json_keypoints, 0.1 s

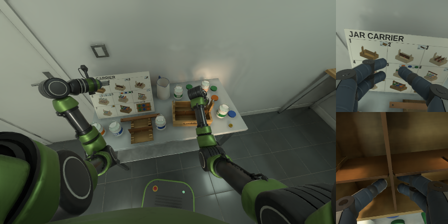R 656 -145 57, 23 11 -97, -15 99 8, 15, tips 0 -17 145, 12 16 146, -12 16 146. L 562 418 330, 74 20 -64, 26 -97 0, 18, tips 0 18 145, 12 -17 147, -12 -17 147. Base. Head 6 55. Camera 106 9 788, 56 6 -82, 10 -99 0
{"right": {"points": [629.1, -157.9, 172.9, 659.0, -162.2, 55.4, 653.7, -127.3, 58.1], "thumb": [0.0, -16.8, 144.7], "index": [11.5, 15.7, 146.3], "middle": [-11.5, 15.7, 146.2]}, "left": {"points": [473.4, 394.5, 407.4, 567.1, 399.7, 330.3, 557.4, 436.3, 330.2], "thumb": [0.0, 18.3, 145.4], "index": [11.5, -16.7, 146.8], "middle": [-11.5, -16.7, 146.6]}, "base": [0.0, 0.0, 0.000], "head": [0.101, 0.967]}

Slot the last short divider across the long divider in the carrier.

{"right": {"points": [629.6, -157.5, 173.7, 659.6, -162.8, 56.2, 654.1, -125.9, 59.0], "thumb": [0.0, -17.7, 144.7], "index": [11.5, 16.8, 146.3], "middle": [-11.5, 16.6, 146.2]}, "left": {"points": [473.5, 394.5, 407.4, 567.2, 399.7, 330.2, 557.5, 436.3, 330.1], "thumb": [0.0, 18.3, 145.3], "middle": [-11.5, -16.6, 146.6]}, "base": [-0.1, -0.1, 0.000]}
